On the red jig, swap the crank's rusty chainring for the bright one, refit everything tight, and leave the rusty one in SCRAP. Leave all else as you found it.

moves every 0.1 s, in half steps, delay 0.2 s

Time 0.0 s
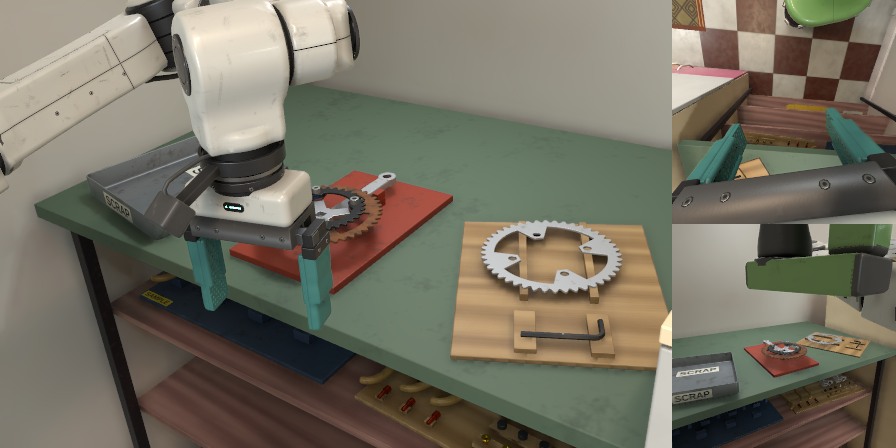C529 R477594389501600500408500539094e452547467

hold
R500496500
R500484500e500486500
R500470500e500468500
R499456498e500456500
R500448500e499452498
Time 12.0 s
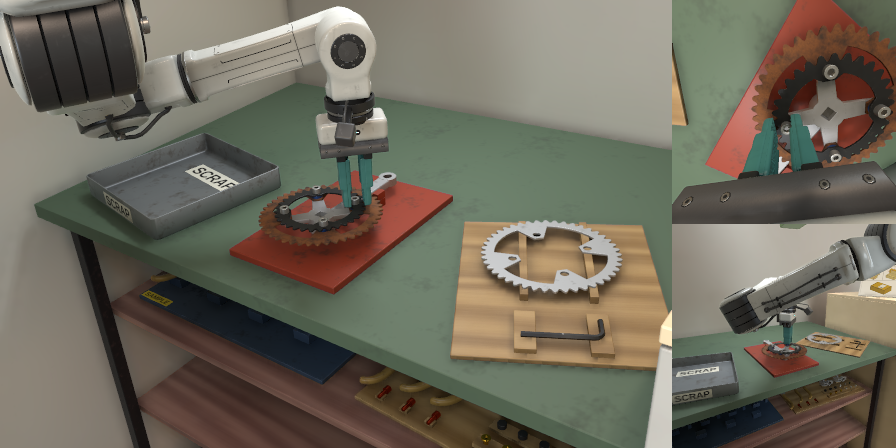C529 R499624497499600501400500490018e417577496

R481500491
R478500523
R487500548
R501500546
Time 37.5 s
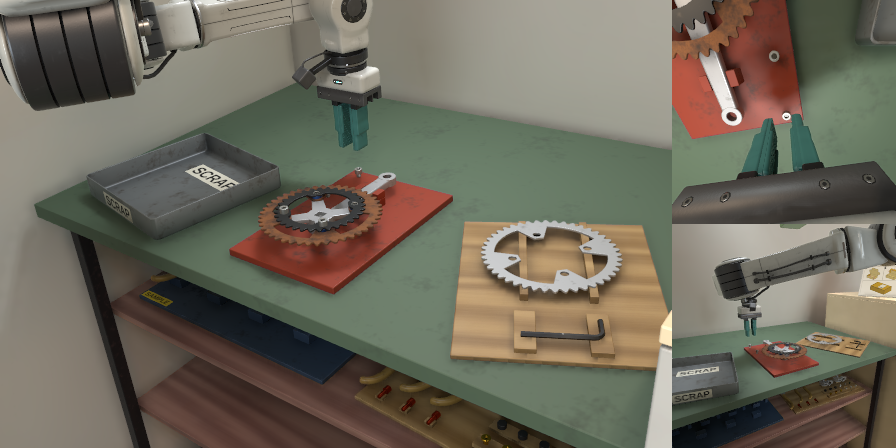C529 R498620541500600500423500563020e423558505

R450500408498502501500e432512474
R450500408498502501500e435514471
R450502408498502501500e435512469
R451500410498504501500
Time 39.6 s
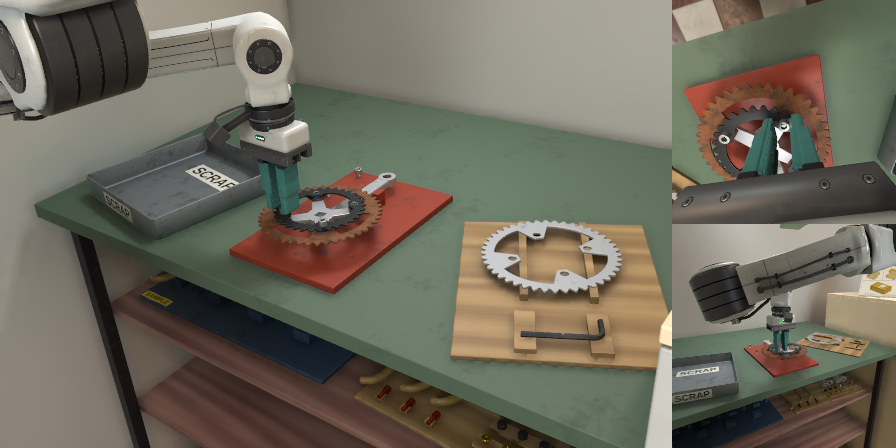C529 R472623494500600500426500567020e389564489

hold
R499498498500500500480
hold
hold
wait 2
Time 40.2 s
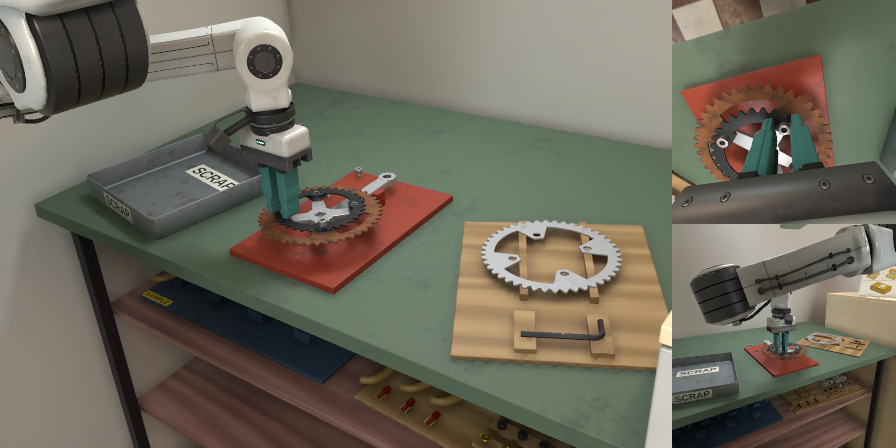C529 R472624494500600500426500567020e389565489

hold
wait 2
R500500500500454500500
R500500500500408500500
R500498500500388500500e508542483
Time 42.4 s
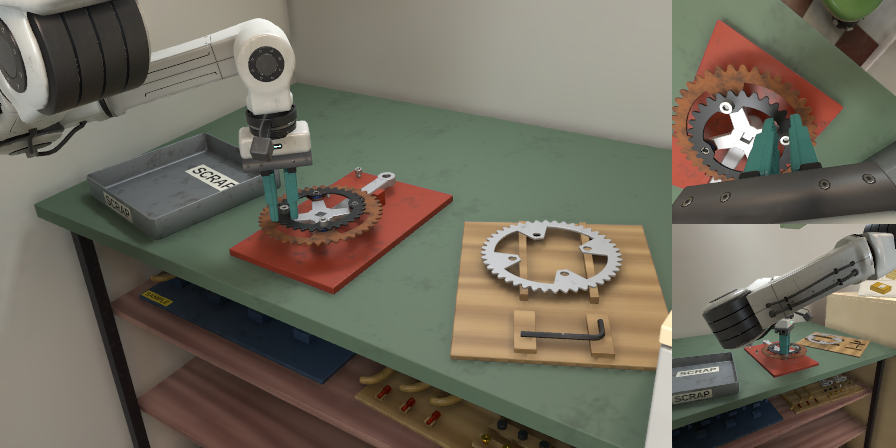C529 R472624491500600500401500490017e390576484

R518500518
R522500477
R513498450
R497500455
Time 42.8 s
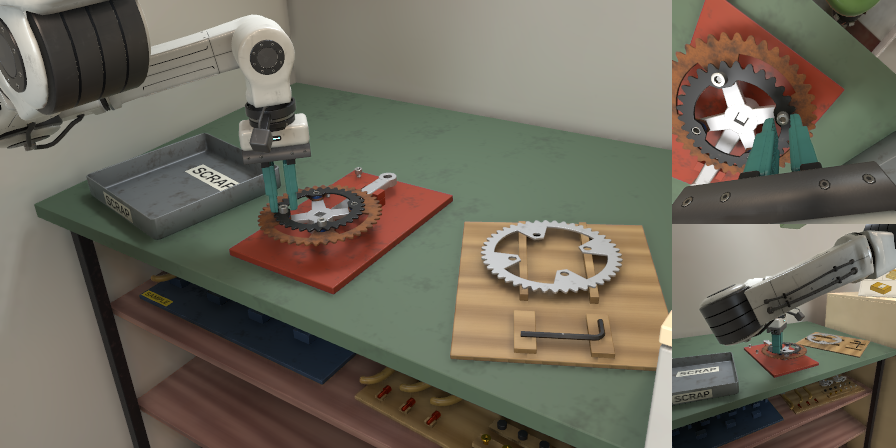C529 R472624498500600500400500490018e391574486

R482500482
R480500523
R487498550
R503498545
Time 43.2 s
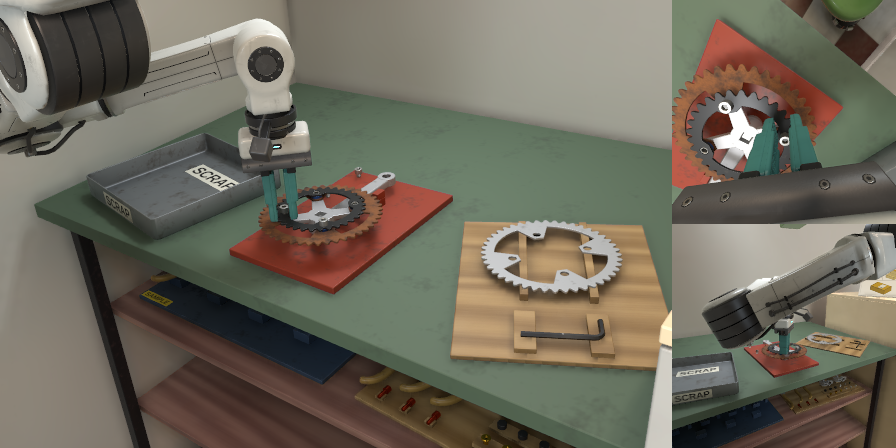C529 R471624491500600500400500490018e389576484

R518500518
R522500477e519500513
R513500450
R497500455
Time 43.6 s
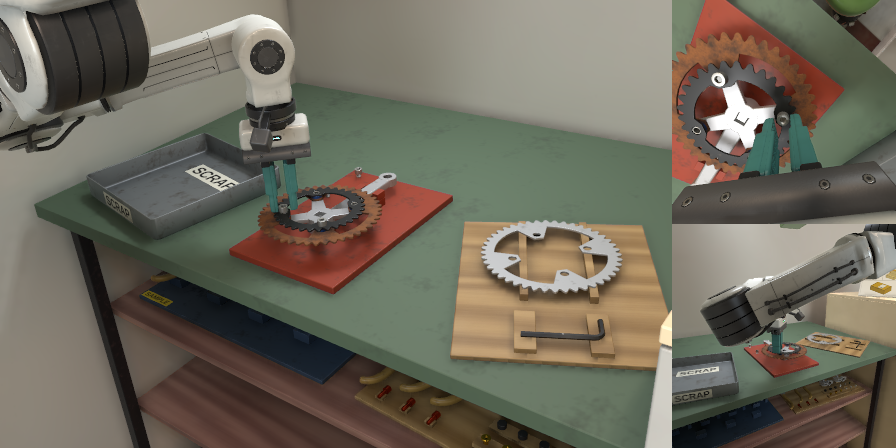C529 R472624498500600500400500490018e391575485

R482500480
R480498523
R487498550
R503498545
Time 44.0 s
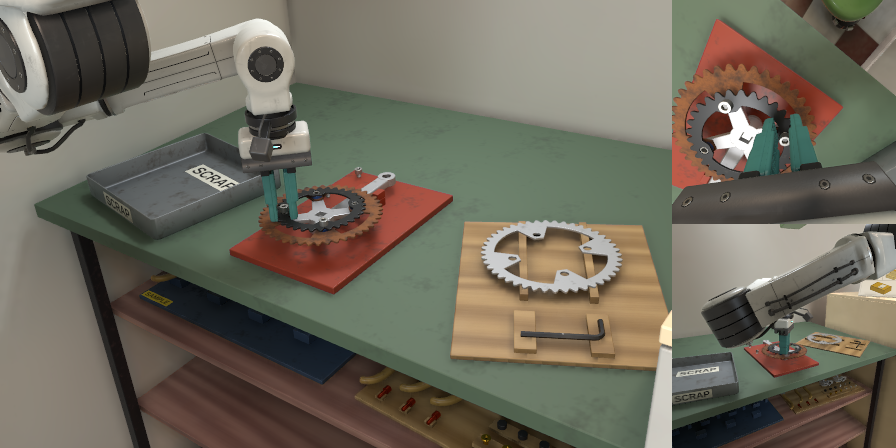C529 R471624491500600500400500490018e389575484

R518500518
R522500477
R513500450
R499500452e491506490
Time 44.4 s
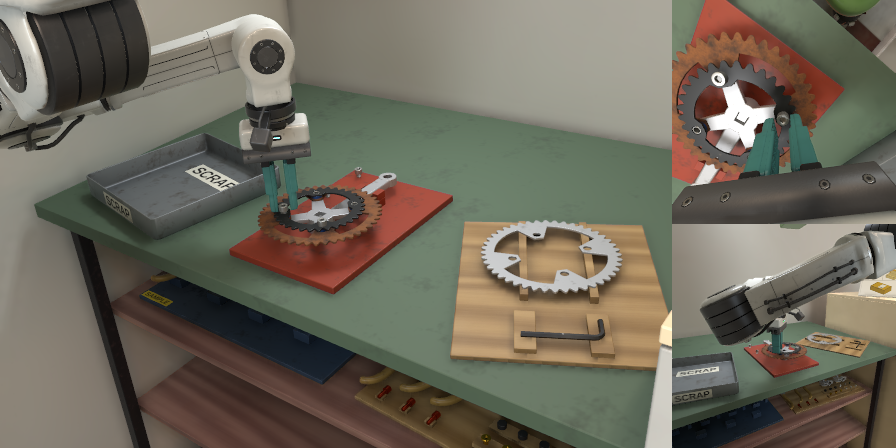C529 R472624498500600500400500490018e391574486

R482500480
R478500523
R487500550
R504500543
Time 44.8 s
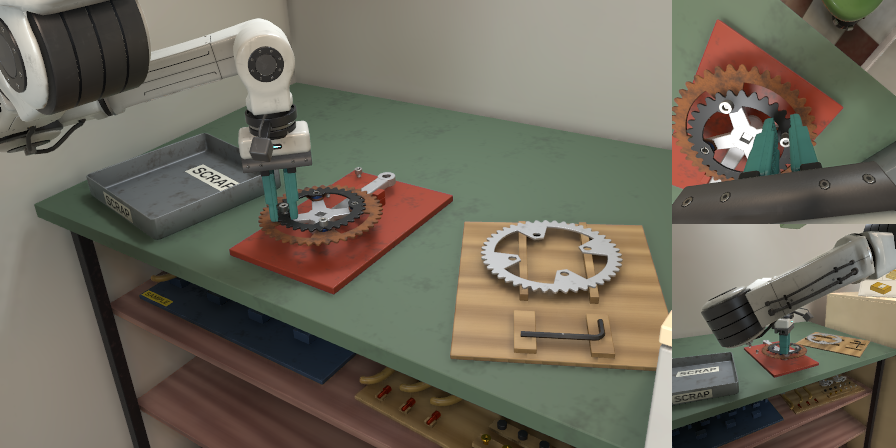C529 R471624491500600500400500490018e389575484

R519498513
R522498475
R511500451
R496500457
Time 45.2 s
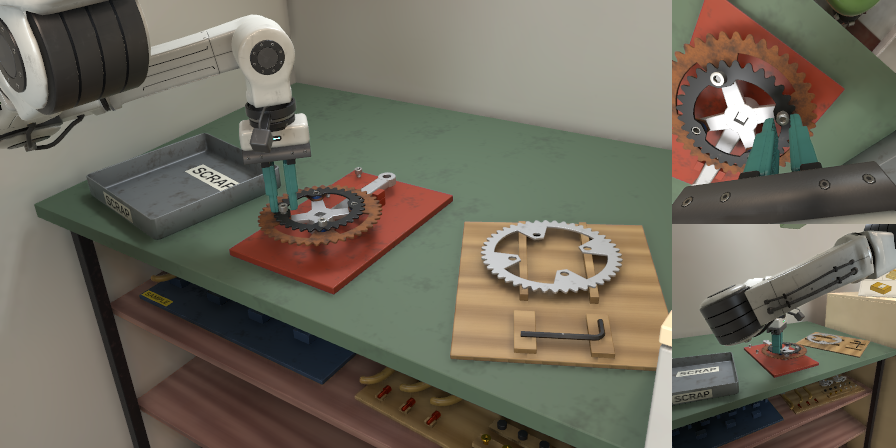C529 R472624498500600500400500490017e391574486

R482500482e477496486
R480498510
R490498524
R498500521
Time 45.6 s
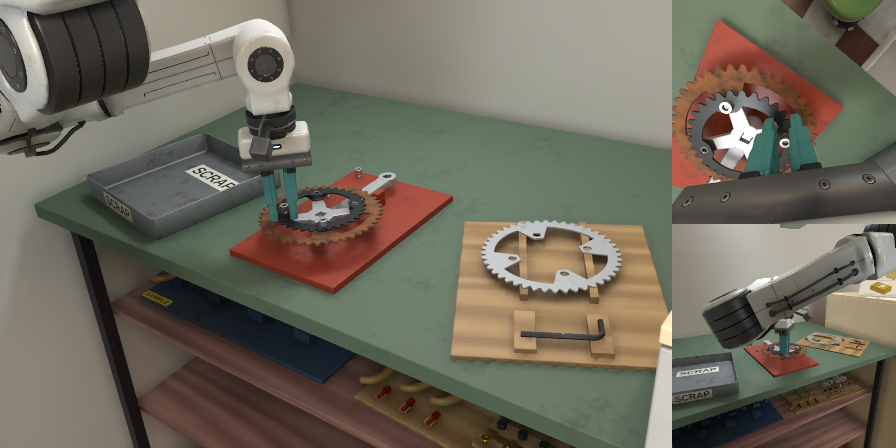C529 R471624491500600500400500490017e389575484

R507500508
R507498502
hold
R500500500
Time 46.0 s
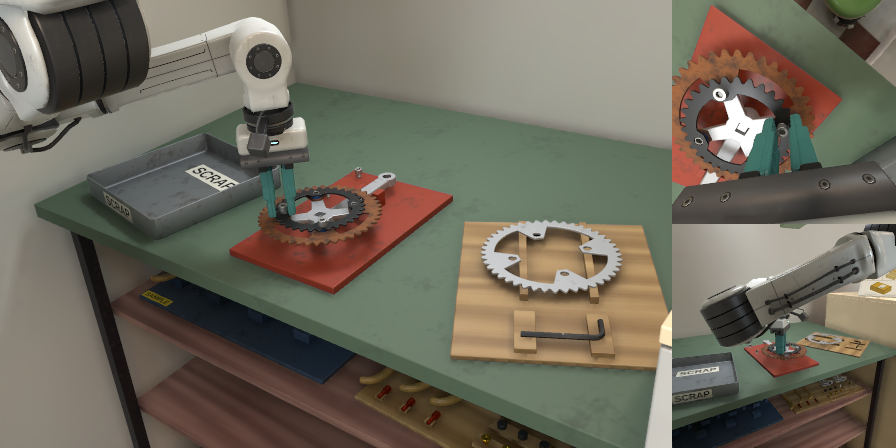C529 R471624494500600500401500490017e389574485

hold
hold
R506498500
R512498499
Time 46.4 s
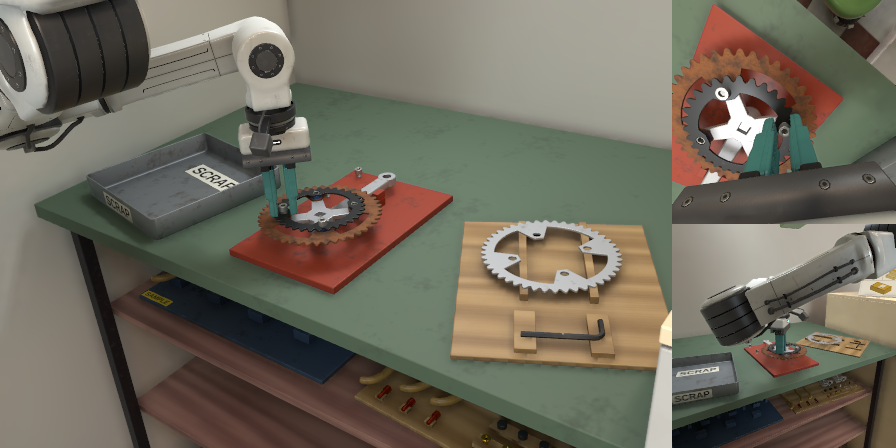C529 R472624494500600500401500490017e390574485

R513500488
R507500475
R493500477
R479500494
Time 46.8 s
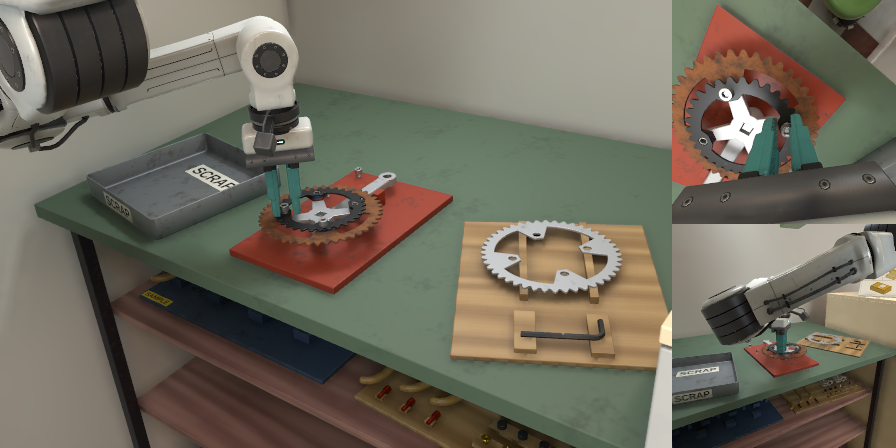C529 R473624494499600500401499490018e391575486

R478500525
R487498550
R502498543
R518500518
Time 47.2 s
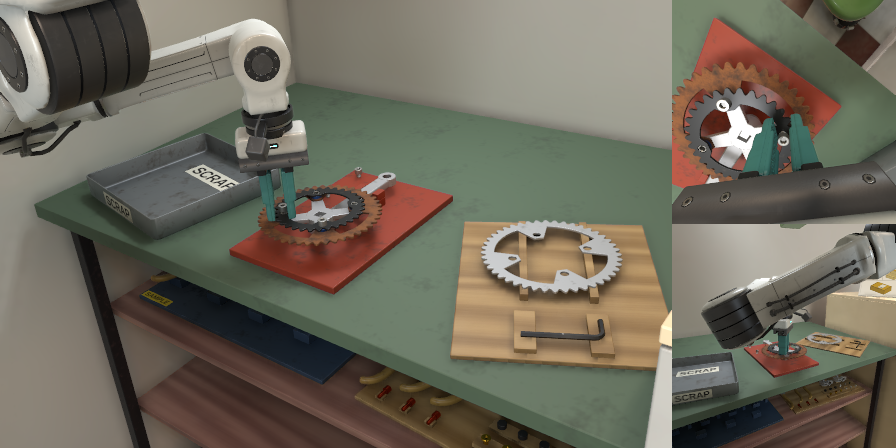C529 R471624491501600500400501490018e389575484

R520500490e519498515
R510500476
R501498477
R494498487
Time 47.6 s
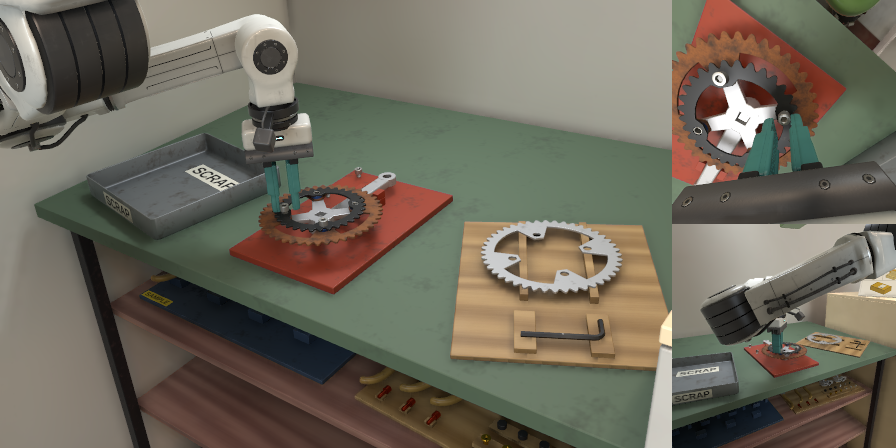C529 R472624498500600500401500490018e391574486

R493500496
hold
hold
hold
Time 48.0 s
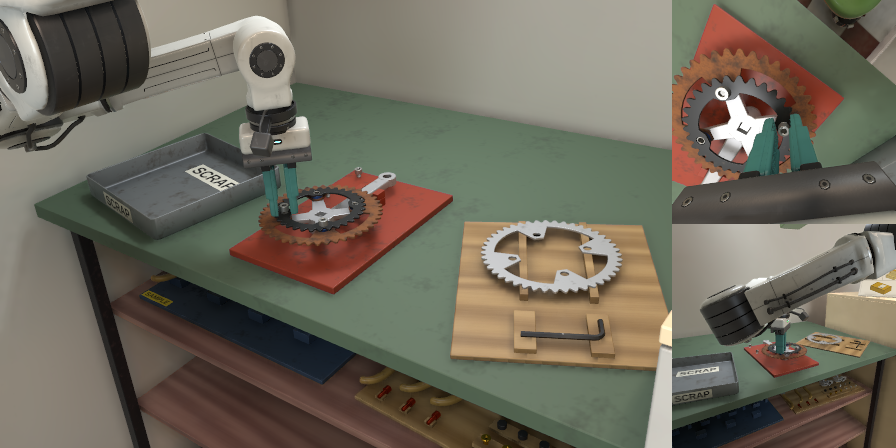C529 R472624494500600500400500490017e390574485

R500496500
R502492499500500500483
hold
R500498500
hold
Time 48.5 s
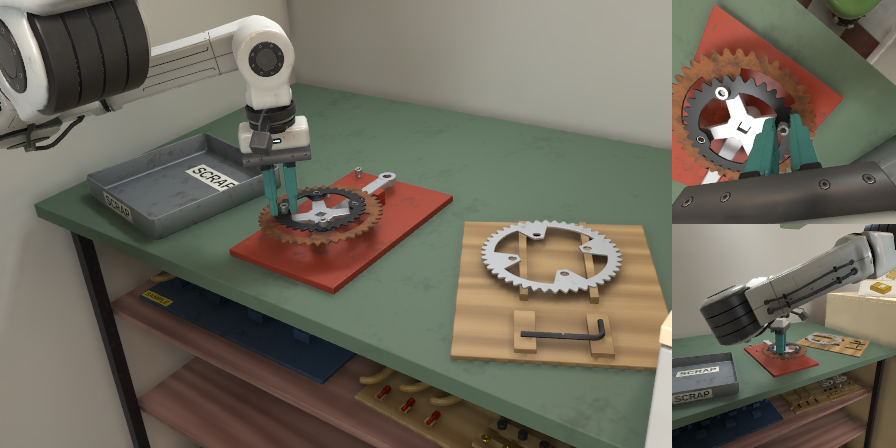C529 R472624494500600500400500490017e390574485

hold
hold
R500500500500494500500
R500500500500460500500e499494502
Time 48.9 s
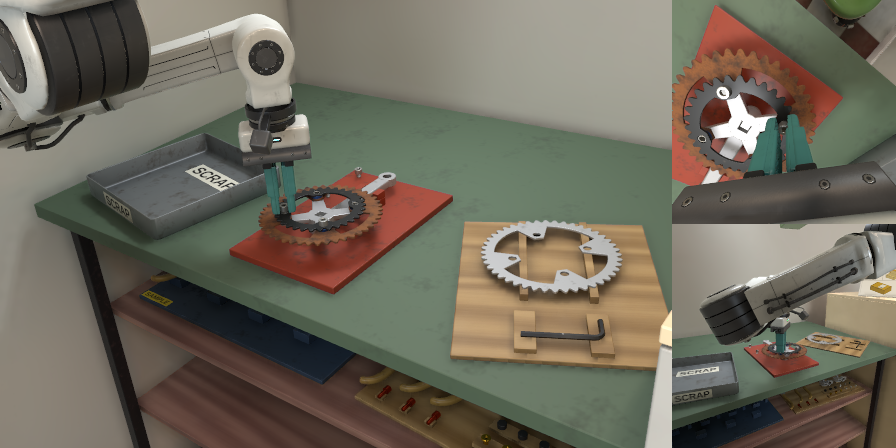C529 R472623494500600500400500490012e390574485

R500500500500424500500e499494502
R500500500500408500500e501494502
R500500500500404500500e500498500
R500500500500404500500
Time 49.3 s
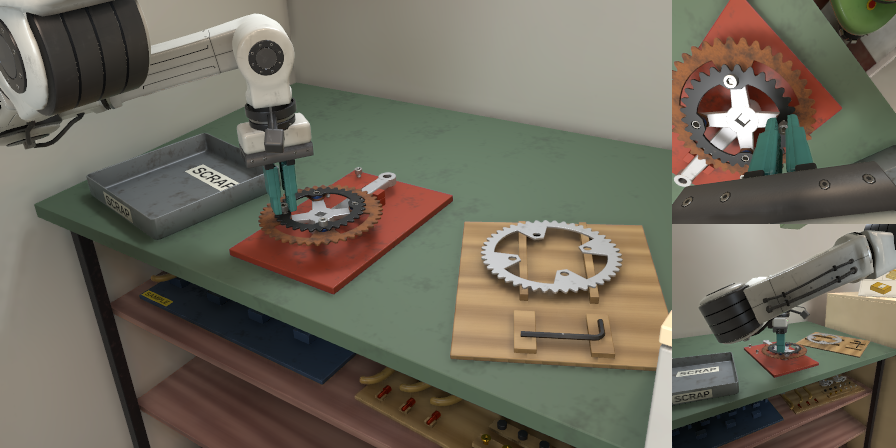C529 R472623494500600500407500463011e390573486

R500500500500404500500
R500500500500404500500e509538483
R499498498501410502500
R499496498501442502500
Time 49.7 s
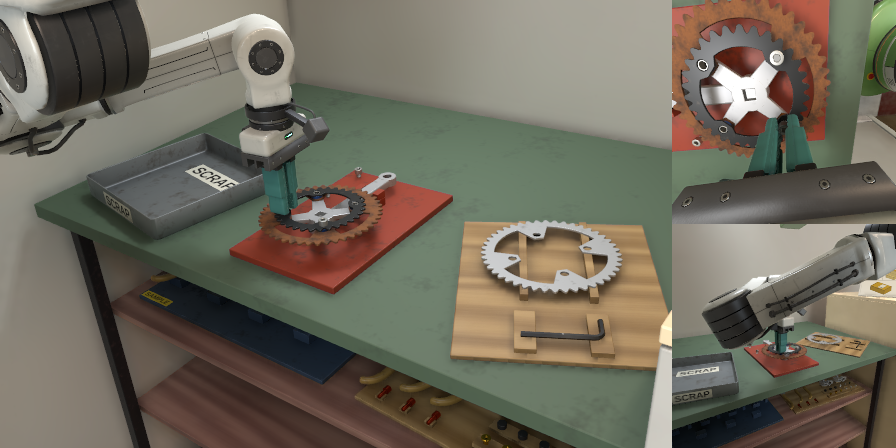C529 R472623495500600500453500412011e390577484

R500494500500478500500
R500494500
R500492500
hold
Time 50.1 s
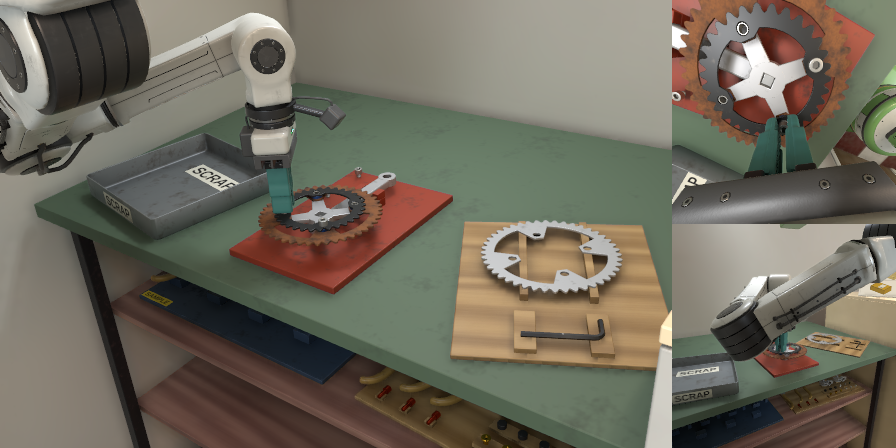C529 R472623494500600500494500400011e392582482

hold
hold
R500492500500508500500
R501482502500516500500e500480513
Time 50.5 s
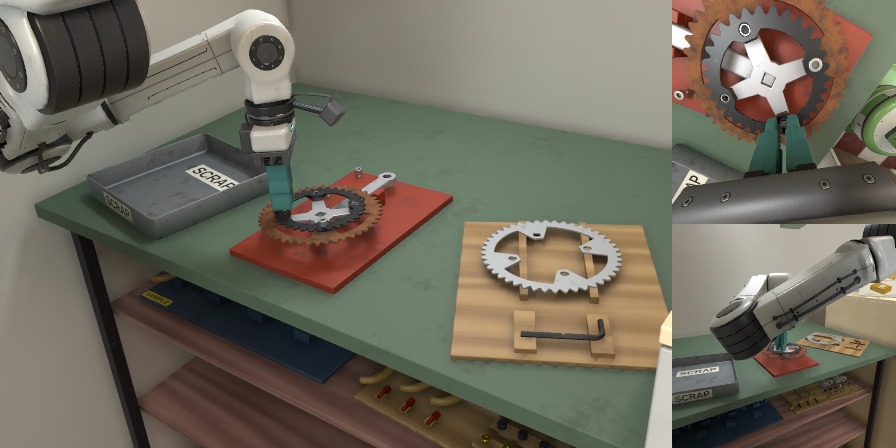C529 R472622494500600500494500400011e392581482

R504480507500526500500e499458523
R509482516500532500500e499444532
R514490525500536500500e505452530
R518496532500538500500
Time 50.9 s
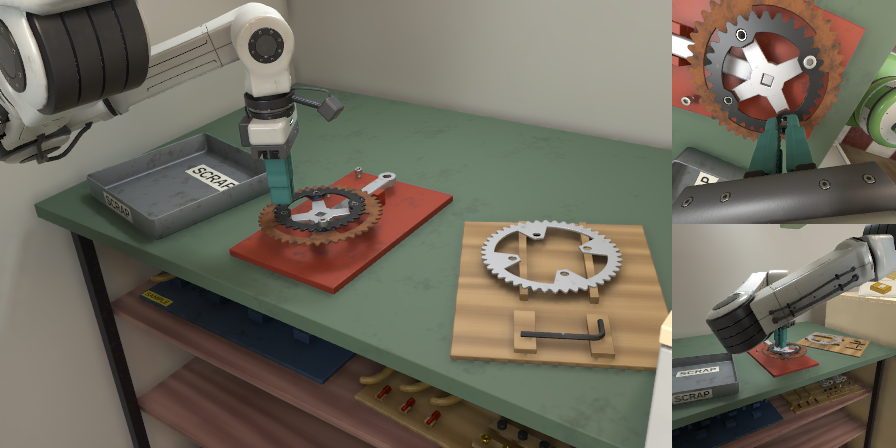C529 R472619495500600500483500401011e392577485

R519498536499538498500
R519498536499536498500
R519500536500536500500
R519500536502538499500
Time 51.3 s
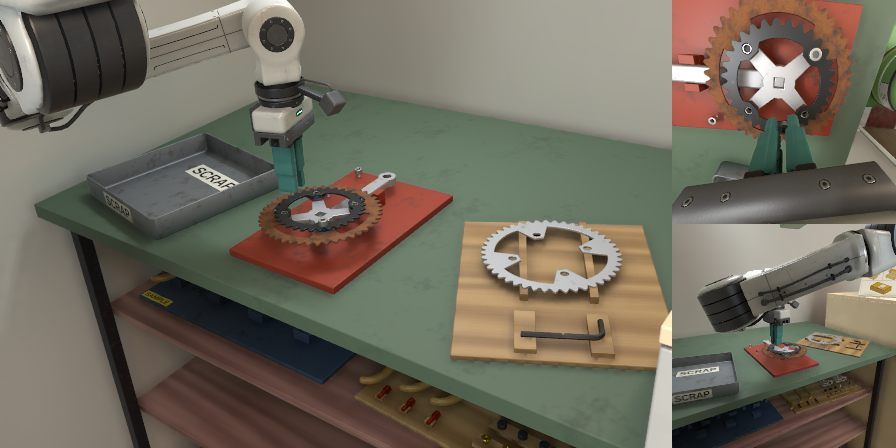C529 R475618500500600500460500408011e394569490

R519500536502538499500e520478519
R519498536500538500500
R519498536500536500500
R519500536500536500500
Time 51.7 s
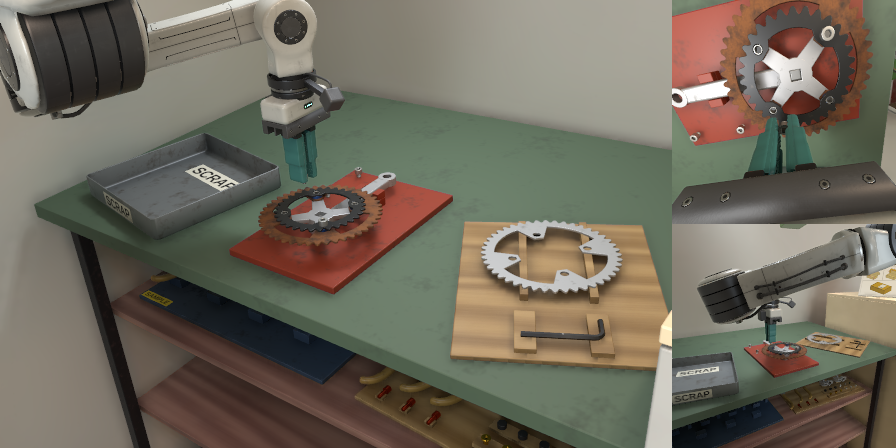C529 R479618508500600500437500422011e398566494

R519500536502538499500
R519500536502538499500
R519498536500538500500
R519500536500536500500e525482515
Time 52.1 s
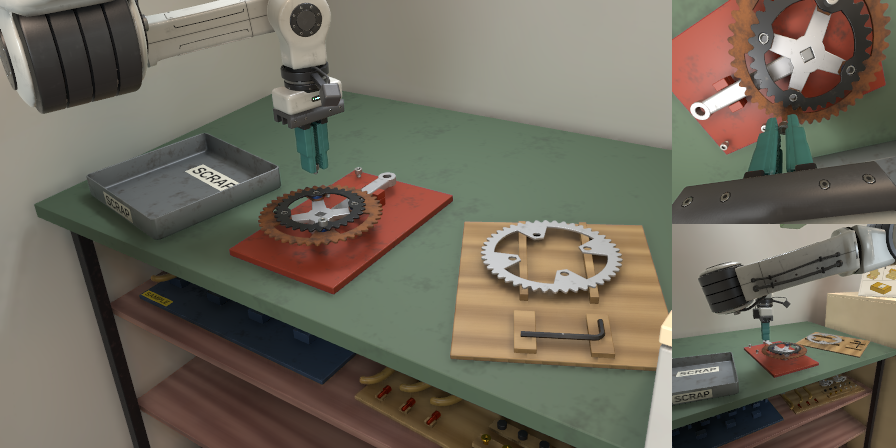C529 R484618517500600500416500445011e403563498

R518500534500536500500e523482514
R516498535500538500500e522484512
R519498536499538498500e524488512
R519500536502538499500
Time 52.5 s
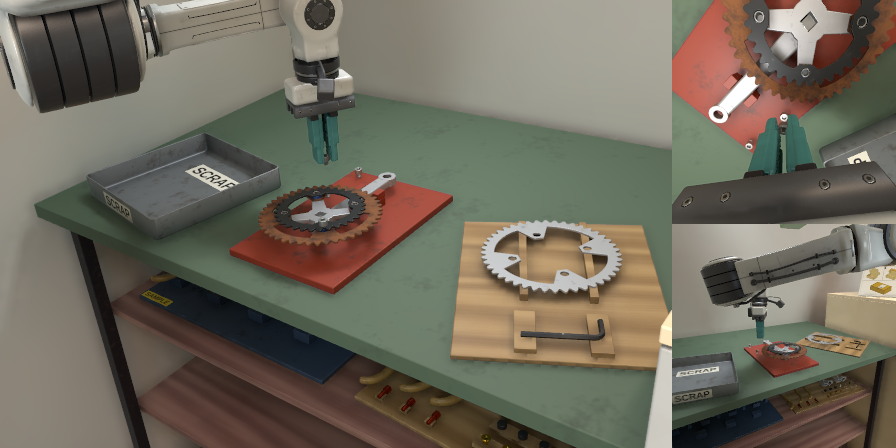C529 R488618524500600500405500470011e409559501

R519500536502538499500
R519498536502538499500e529500508
R518502534500536500500
R517506530500536500500
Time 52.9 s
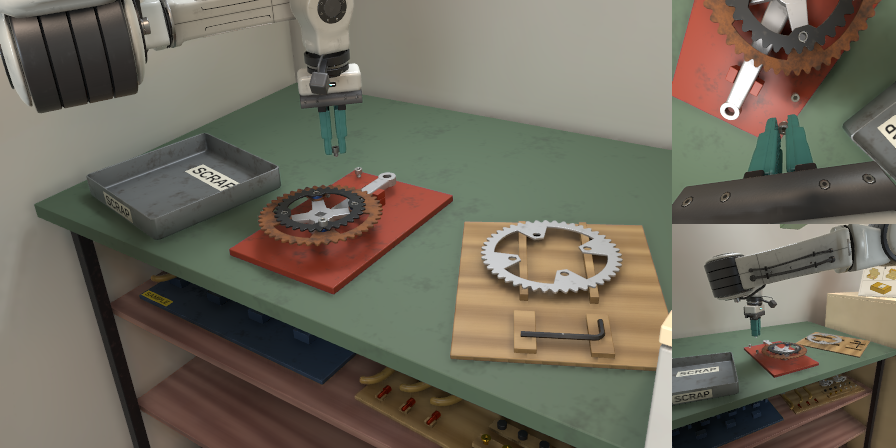C529 R491618531500600500400500494011e414557503

R511516522500538500500
R505528509500538500500
R501538502500538500500
R500538500502538499500
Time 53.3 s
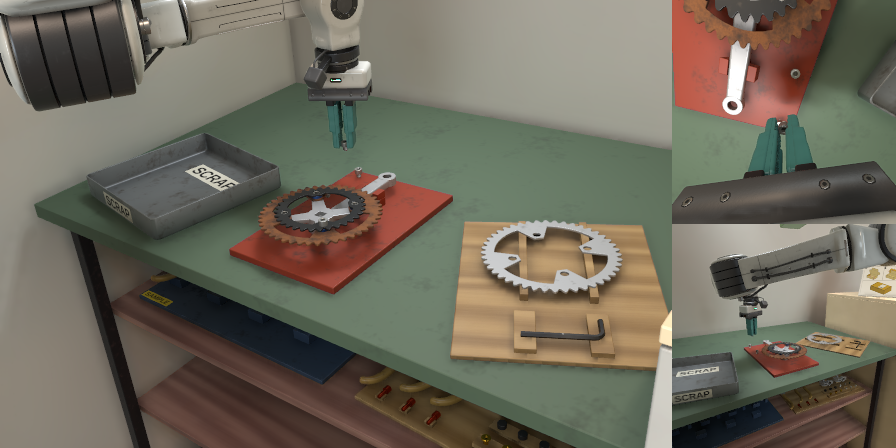C529 R495619539500600500403500525011e420558504

R500538500502536499500
R500536500500532500500
R500530500500526500500
R499520498500520500500
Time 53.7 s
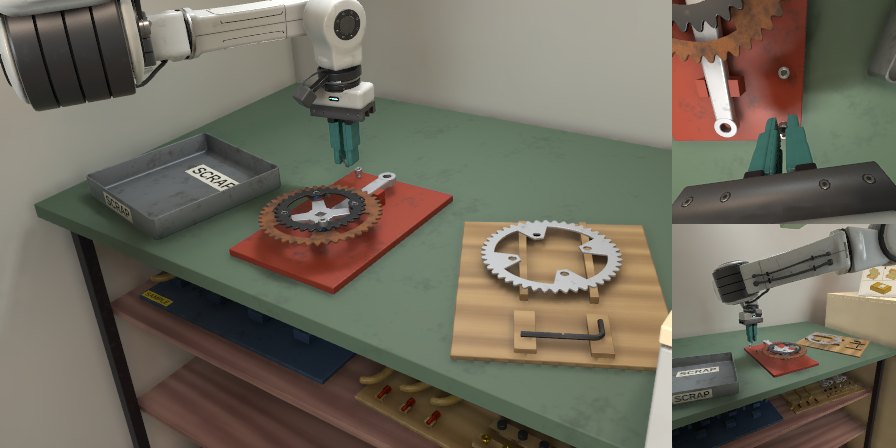C529 R495628539500600500414500550011e421561504

R499510498
R500502500e501494502
hold
hold
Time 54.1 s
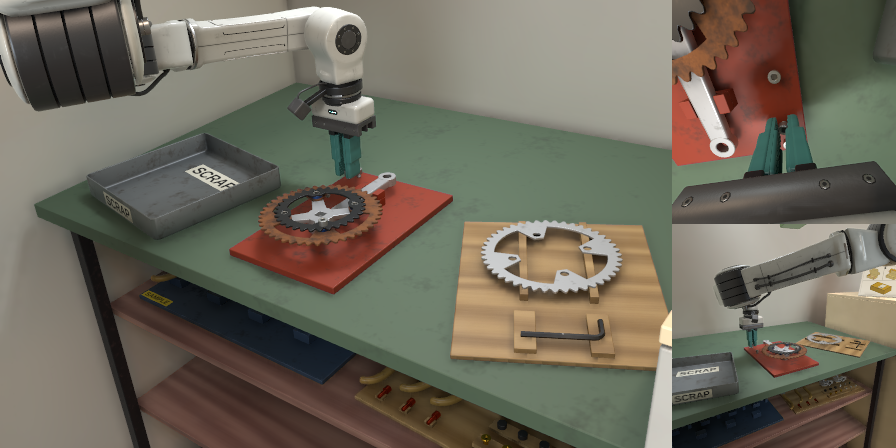C529 R495632539500600500422500563011e421564503

hold
R499506498
R499510498
R499510498
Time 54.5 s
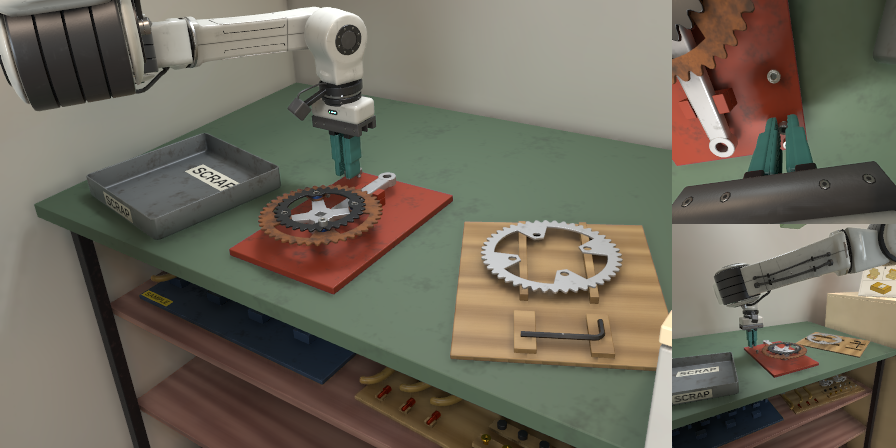C529 R495632539500600500422500562011e422563503

R500508500500500500510
R500504500500500500509
hold
hold
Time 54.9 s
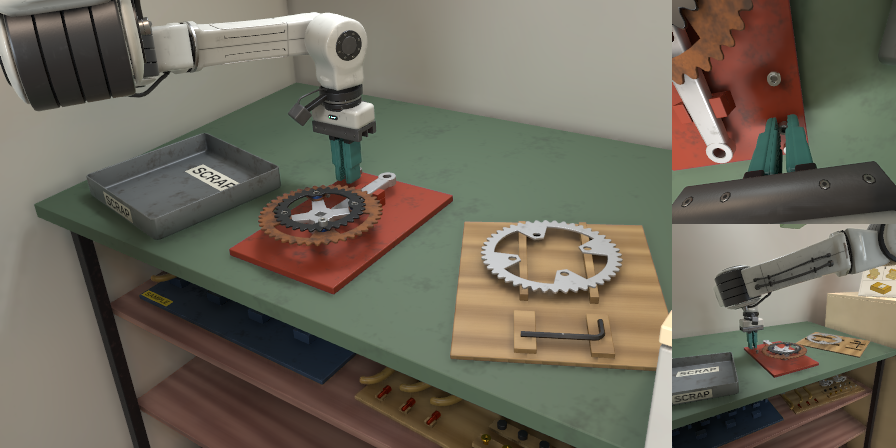C529 R495634539500600500422500562011e422564503

hold
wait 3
R500480500500506500500
R500460500500512500500
R500444500500520500500
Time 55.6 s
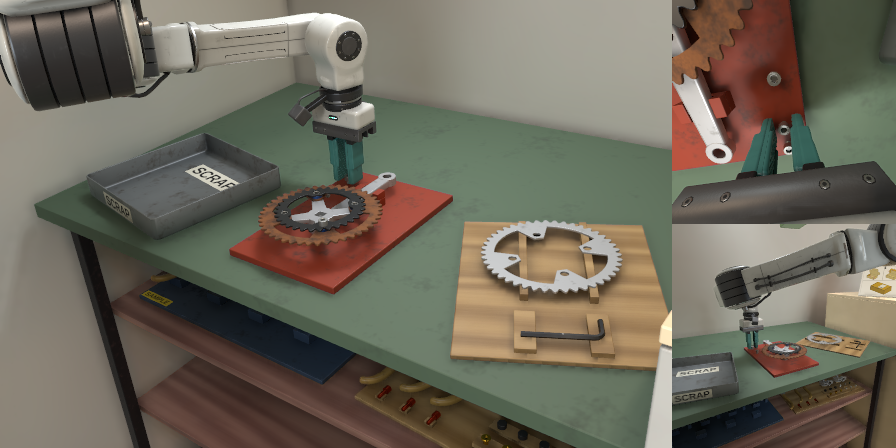C529 R495635539500600500422500562020e422564503

R499438496500530500500
R496446480500536500500e483466505
R492464459500538500500
R489482441500538500500
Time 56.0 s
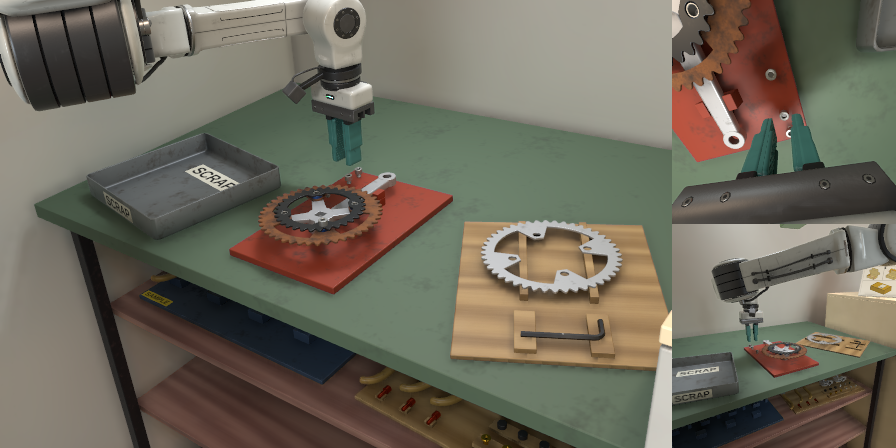C529 R495624539500600500432500573020e420559504

R490492430498536501500
R489498426498536501500
R488500424498538501500
R488500424500538500500e472498491
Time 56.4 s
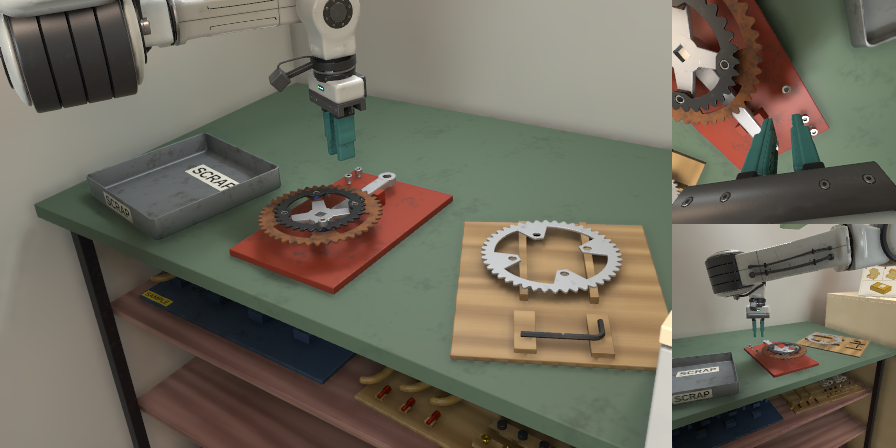C529 R493619527500600500454500589020e414556503

R488500424500538500500e475494493
R488500424500538500500e479496494
R488500424498538501500e484500494
R486498425498536501500e488500495
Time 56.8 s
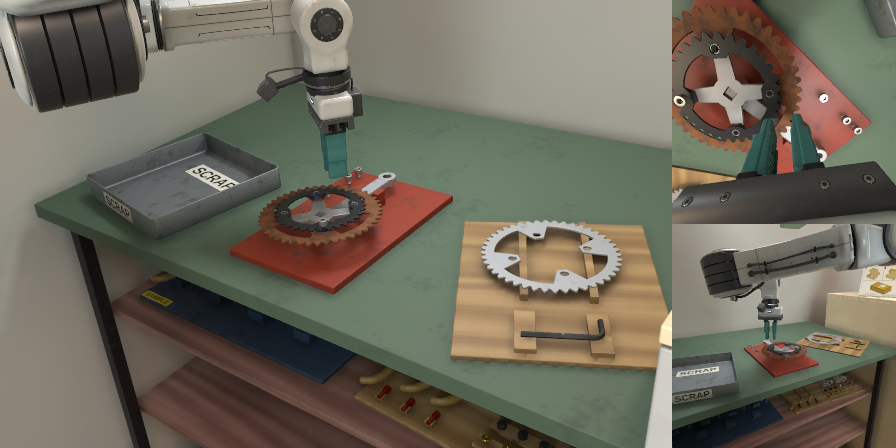C529 R491619513500600501477499597020e409556502

R486498425498536501500e491498496
R489500426500536500500e493498498
R490500432500534500500
R492500446498528501500
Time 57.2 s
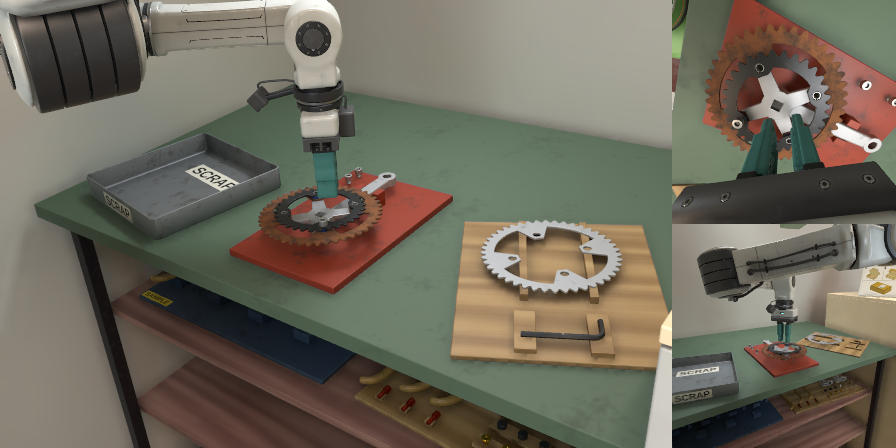C529 R488619495500600500508500600020e406555501

R493500462498520501500
R496500480
hold
hold
